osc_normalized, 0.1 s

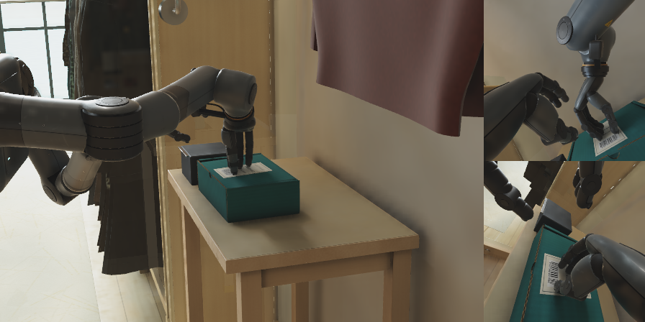R 580 63 91, 1 5 -100, 14 99 5, 22, tips 16 28 124, 25 66 125, 6 66 125, -14 66 121. L 493 74 184, 77 17 -61, -60 -13 -79, 50, tips 16 -13 124, 27 -80 125, 6 -80 125, -16 -80 121. Base. Camera 460 -1446 511, 9 96 -26, 99 -10 -3

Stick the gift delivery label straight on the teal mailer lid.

[0.001, -0.003, 0.033, 0.000, 0.000, 0.000, 0.54, 0.000, 0.000, 0.000, 0.000, 0.000, 0.000, 0.000, 0.000, 0.000, 0.000, 0.000, 0.000, 0.000, 0.000, 0.000, 0.000, 0.000, 0.000, -0.05, 0.000, 0.000, 0.000, 0.000, 0.000, 0.000, 0.000, 0.000, 0.000, 0.000, 0.000, 0.000, 0.000, 0.000, 0.000]
